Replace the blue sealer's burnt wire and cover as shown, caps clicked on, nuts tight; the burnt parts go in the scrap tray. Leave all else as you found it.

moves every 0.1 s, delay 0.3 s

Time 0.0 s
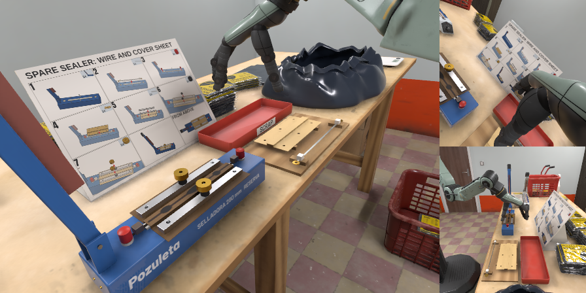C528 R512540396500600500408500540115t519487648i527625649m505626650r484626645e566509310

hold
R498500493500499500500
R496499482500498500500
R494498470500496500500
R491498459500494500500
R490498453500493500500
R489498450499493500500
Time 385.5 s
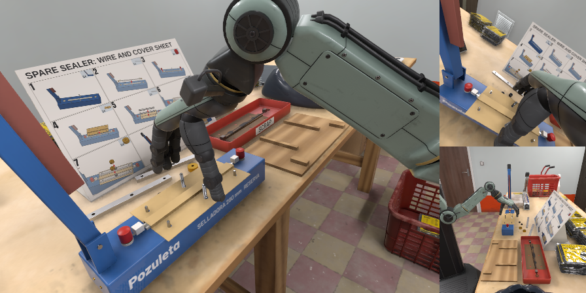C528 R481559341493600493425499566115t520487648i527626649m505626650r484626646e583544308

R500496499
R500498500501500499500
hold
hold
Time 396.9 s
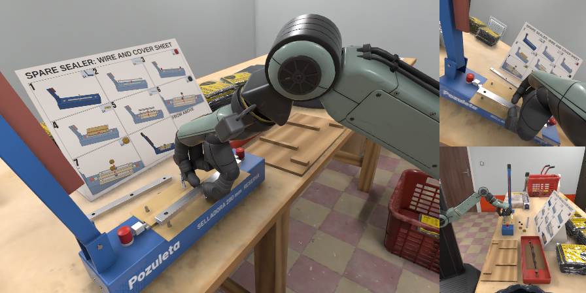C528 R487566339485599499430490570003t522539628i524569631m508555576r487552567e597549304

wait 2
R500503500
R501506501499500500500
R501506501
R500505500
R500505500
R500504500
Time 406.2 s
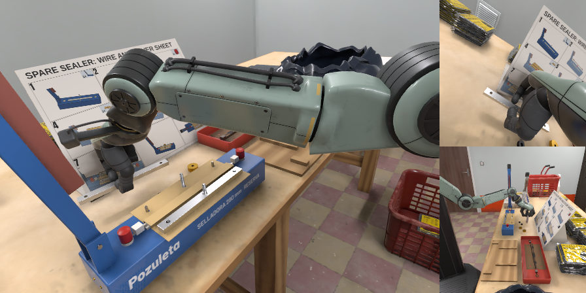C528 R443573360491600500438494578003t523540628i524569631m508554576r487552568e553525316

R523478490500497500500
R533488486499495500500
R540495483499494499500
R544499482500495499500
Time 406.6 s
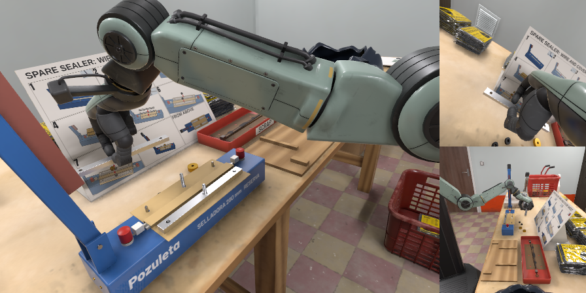C528 R448559358491600500436494577003t523540628i524569631m508554576r487552568e555526316

R543501482500495499500
R535504485500495499500
R525508489499496499500
R514512494
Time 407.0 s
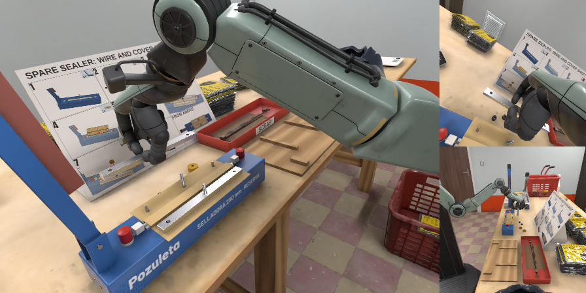C528 R465556350490600500431493572003t523540628i524569631m508554576r487552568e568536312

R507514497
R503509499500499499500
R501503499
hold
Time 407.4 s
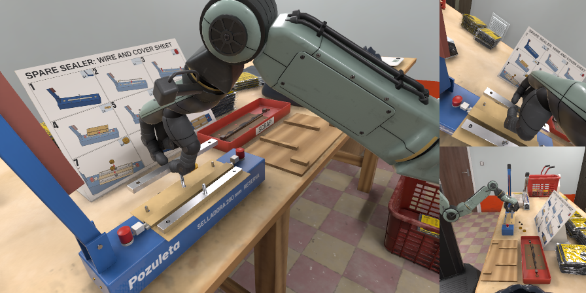C528 R474560346491600499428494569003t523540628i524569631m508554576r487552568e579542309

R500500500
hold
hold
hold
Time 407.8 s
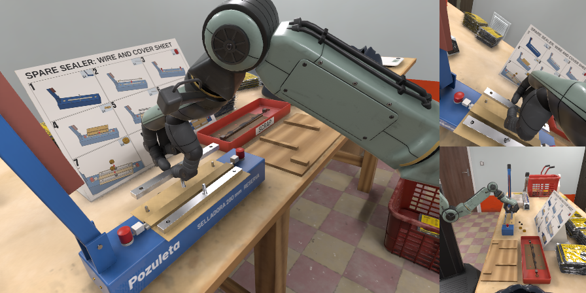C528 R475561346491600499427494568003t523540628i524569631m508554576r487552568e580543309

R500503500500500499500
R500507501499500498500
R500508501
R500507501
R500506500
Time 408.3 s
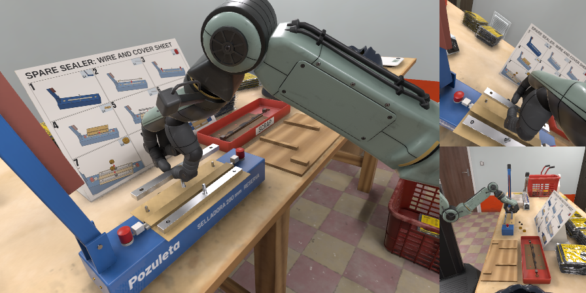C528 R475563346493600498427496568003t523540628i524569631m508554576r487552568e580543309

R500506500
hold
hold
hold
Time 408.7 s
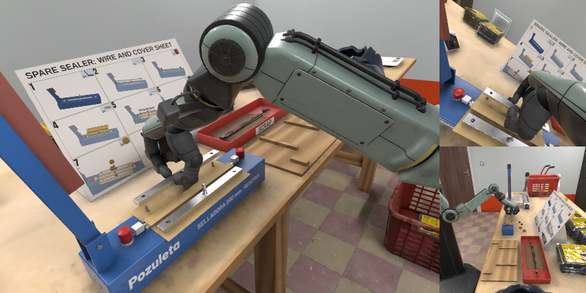C528 R474566346493600498427497568003t523540628i524569631m508554576r487552568e580543309

hold
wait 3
R500504500499499499500
R500508500498499498500
R500508500497500496500
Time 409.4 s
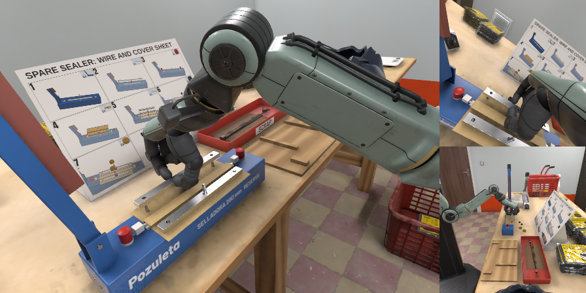C528 R474566346493600498427497568003t523540628i524569631m508554576r487552568e580543309

R500506500497500496500
R500502500498500498500
hold
hold
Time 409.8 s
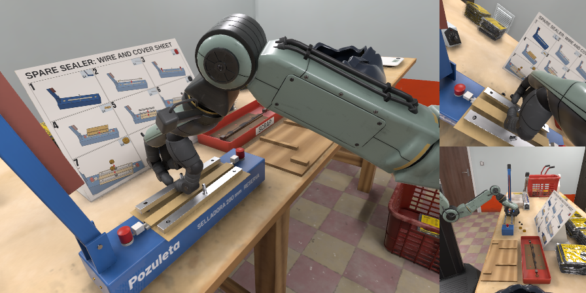C528 R475569346497600494426502568003t523540628i524569631m508554576r487552568e579543309

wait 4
R500500500t500505498i501495497
Rt500499500i500499500
Ri500501500
Rt500499500
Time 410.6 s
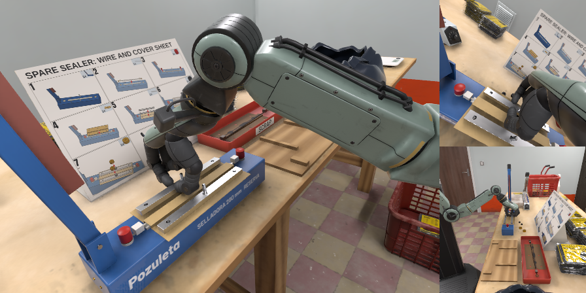C528 R475570346498600493426504568003t523540628i524569631m508554576r487552568e578542310

Rt500499500i500502500
Rt500496500i499506500m500499506r500498505
Ri499507500m500500507r500499506
Rt499498500i499505500m500500507r500499506
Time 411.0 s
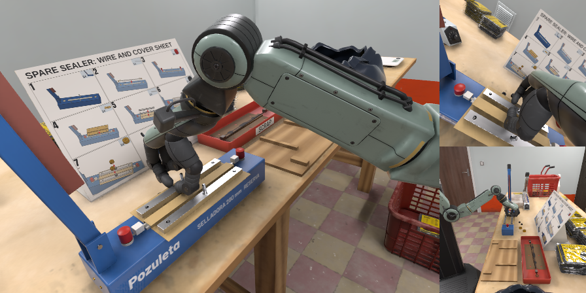C528 R475570346498600493426504568004t523539629i524570631m508554576r487552568e578542310

Rm500500507r500499506
Rm500499506r500498505
Rr500498504
hold
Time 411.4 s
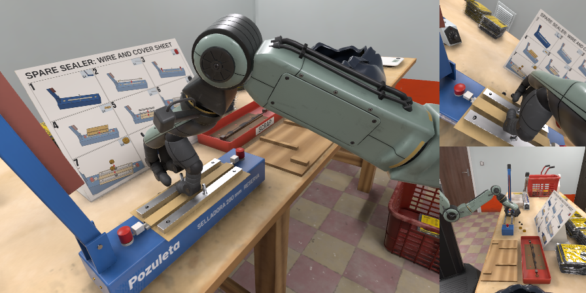C528 R475570346498600493426504568011t522535628i523577631m508554584r487550574e578542310

Rm500500502r500500501
Rr500500501
Rm500500502
R500496500t500498500i500502499
R500486500
R499478500500498500500i500501500
R498474501500496500500
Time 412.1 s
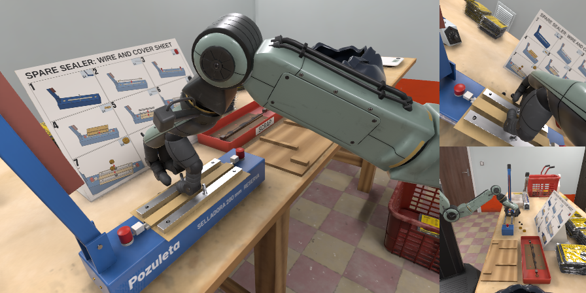C528 R475570346498600493426503568010t522536628i523577631m508552589r487548580e578542310

R497476502500493500500
R495482502500489500500m500500499
R494490503500486500500
R492496504500484500500
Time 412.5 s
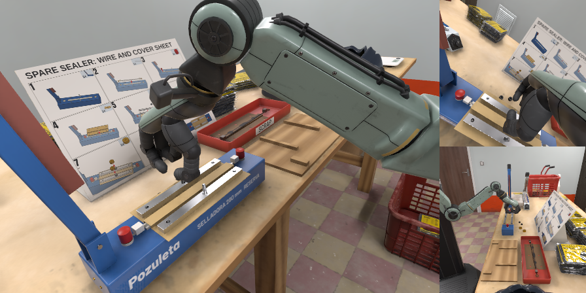C528 R474561346498600493424503565013t522534628i523579630m508552590r487548580e575541311

R492500504499482501500
R493500504499482501500
R493499503500483501500
R492500503500483501500
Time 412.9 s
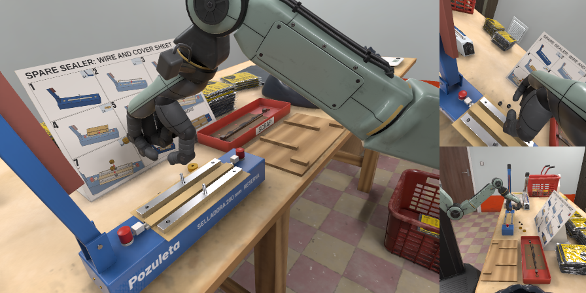C528 R472556347500600493413503549013t522534628i523579631m508553589r487548580e572538315

R492500503499483501500
R492500504499483501500
R493500504500483501500
R493499504500483501500
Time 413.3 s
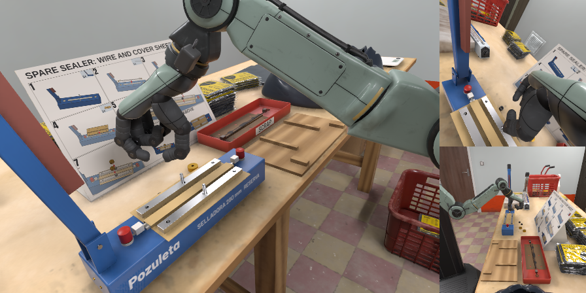C528 R468556349501600493403503523013t522534628i523579631m508552589r487548580e569536320

R492499503500482501500
R492500503500482500500
R493500503499483500500
R493499503499483501500
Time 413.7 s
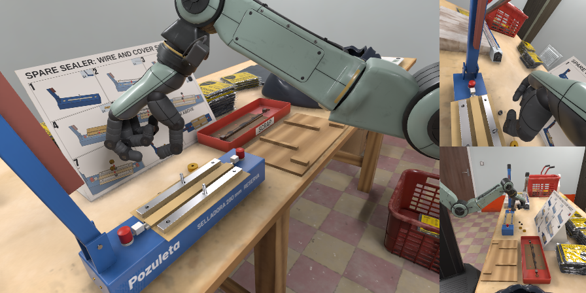C528 R465556350502600493400502497013t522534628i523578631m508552589r487548580e565532325

R492499504500483501500
R492500504500483501500
R493502503499484501500
R494506503499485501500
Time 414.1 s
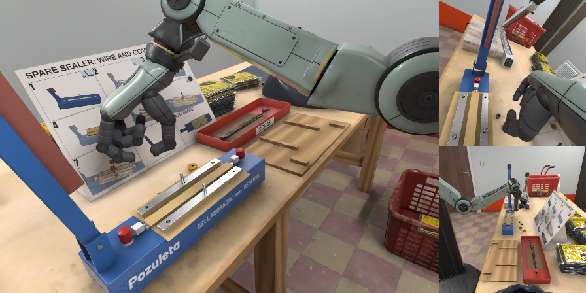C528 R461556352503600494405501470013t522534628i523578631m508552589r487548580e559525331

R495513502500488500500
R496520501500492500500
R498528501500496501500
R500535501500498501500
